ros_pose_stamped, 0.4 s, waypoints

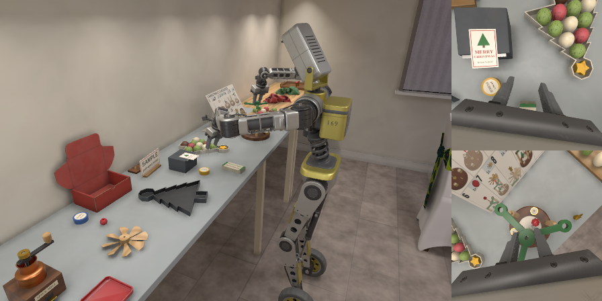R 481 -395 241, 27 -19 -94, -57 -82 1, 31. L 535 129 122, 36 -10 -93, -27 -96 0, 52. Base. Camera -219 1459 774, 41 -82 -41, -89 -45 -1
right_pose: {position: {x: 0.4810, y: -0.3952, z: 0.2412}, orientation: {x: 0.940, y: -0.296, z: 0.159, w: 0.053}}
right_gripper: {position: 0.0307}
left_pose: {position: {x: 0.5355, y: 0.1288, z: 0.1221}, orientation: {x: 0.973, y: -0.131, z: 0.189, w: 0.027}}
left_gripper: {position: 0.0516}
base: {forward: 0.0000, left: 0.0000, turn_left: 0.000}

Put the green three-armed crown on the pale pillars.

right_pose: {position: {x: 0.4810, y: -0.3952, z: 0.2062}, orientation: {x: 0.939, y: -0.299, z: 0.162, w: 0.055}}
right_gripper: {position: 0.0209}
left_pose: {position: {x: 0.5358, y: 0.1291, z: 0.1221}, orientation: {x: 0.973, y: -0.131, z: 0.189, w: 0.027}}
base: {forward: 0.0001, left: 0.0000, turn_left: 0.000}
